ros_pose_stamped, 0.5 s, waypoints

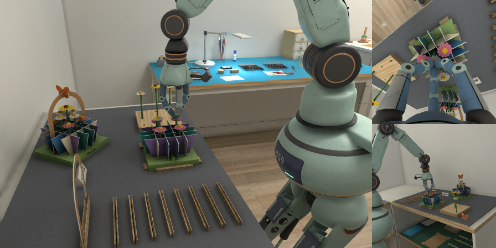R 384 -115 150, 1 -1 -100, 87 49 0, 3, tips 0 -9 146, 8 5 147, -9 5 147. Base. Camera 558 696 486, -22 -88 -41, -97 24 0
pose: {position: {x: 0.3842, y: -0.1150, z: 0.1495}, orientation: {x: 0.503, y: 0.864, z: -0.002, w: 0.004}}
gripper: {position: 0.0034}
thumb: {thumb_x: 0.0000, thumb_y: -0.0094, thumb_z: 0.1463}
index: {index_x: 0.0084, index_y: 0.0048, index_z: 0.1467}
middle: {middle_x: -0.0085, middle_y: 0.0052, middle_z: 0.1467}
base: {forward: 0.0000, left: 0.0000, turn_left: 0.000}

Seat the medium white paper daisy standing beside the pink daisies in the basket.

pose: {position: {x: 0.3848, y: -0.1153, z: 0.1493}, orientation: {x: 0.504, y: 0.864, z: -0.002, w: 0.001}}
gripper: {position: 0.0022}
thumb: {thumb_x: 0.0000, thumb_y: -0.0090, thumb_z: 0.1461}
index: {index_x: 0.0086, index_y: 0.0044, index_z: 0.1465}
middle: {middle_x: -0.0083, middle_y: 0.0051, middle_z: 0.1467}
base: {forward: 0.0002, left: 0.0003, turn_left: 0.000}
